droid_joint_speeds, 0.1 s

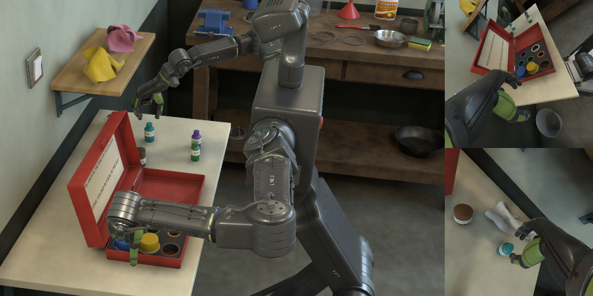R joints 73 74 -82 110 -115 50 -150, 489 -326 938, 0 0 -100, 97 23 0, 41, tips 15 19 124, 24 76 125, 6 75 125, -10 40 66, -21 40 59. L joints 55 102 -61 111 129 -66 -69, 321 400 1004, 1 1 -100, -35 94 0, 63, tips 15 -8 125, 24 -85 126, 7 -86 126, -10 -40 66, -22 -39 60. Torso joints 440. Base. Camera -25 1432 1965, 12 -84 -53, -98 -17 5

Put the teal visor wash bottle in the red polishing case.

[-0.13, -0.05, -0.05, -0.02, -0.17, -0.12, 0.12, 0.59, 0.000, -0.065, 0.012, 0.000, 0.016, 0.009, -0.010, 0.028, 0.009, 0.000, 0.000, 0.000, 0.000, 0.000, 0.000, 0.00, 0.00, 0.00, 0.00, 0.00, 0.00, 0.00, 0.35, 0.000, 0.000, 0.000, 0.000, 0.000, 0.000, 0.000, 0.000, 0.000, 0.000, 0.000, 0.000, 0.000, 0.000, 0.000, 0.000, 0.000, 0.000, 0.00]
